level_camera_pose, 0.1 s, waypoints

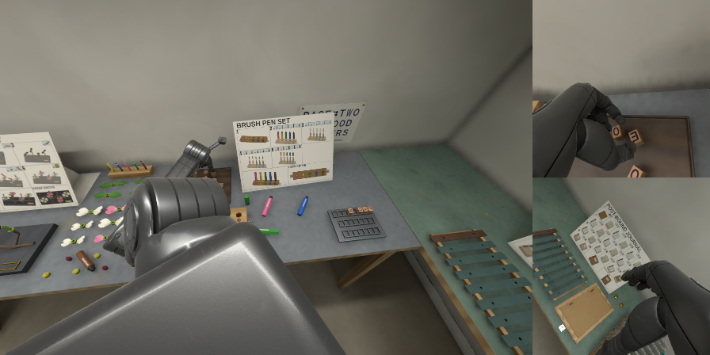R 604 190 -172, 0 100 0, 84 0 55, 96, tips 15 -12 123, 21 106 124, 4 106 125, -13 107 122, -28 104 102. L -254 614 603, 15 98 11, 59 0 -81, 15, tips 15 -26 124, 15 -68 125, 6 -44 74, -10 -40 66, -21 -39 59. Base. Head 57 48. Camera 671, 0 75 66, 100 0 0
R651548207500600500584500555096t500500500i500500500m500500500r500500500l500500500 L437653401515598511559500419015t500500500i500500500m500500500r500500500l500500500 B500500500 E500500

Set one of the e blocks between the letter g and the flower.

Li500499500m501501499 B500499499 E497500
